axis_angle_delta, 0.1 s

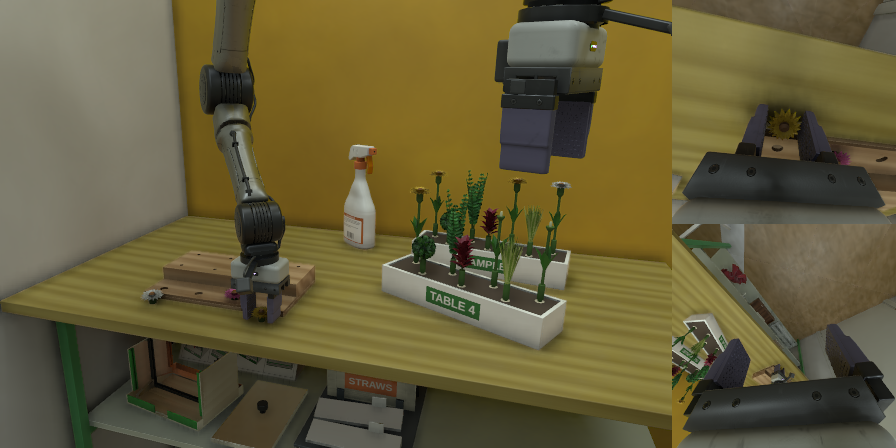R 605 57 387, 0 0 -100, 0 -100 0, 94. L 85 184 20, 0 0 -100, -93 -37 0, 39. Base. Camera 753 -421 454, -60 74 -28, 78 63 1

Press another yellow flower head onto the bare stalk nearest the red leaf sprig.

left position: 0.2 0.2 1.9; gripper: 3.8
base: 0.0 0.0 0.0
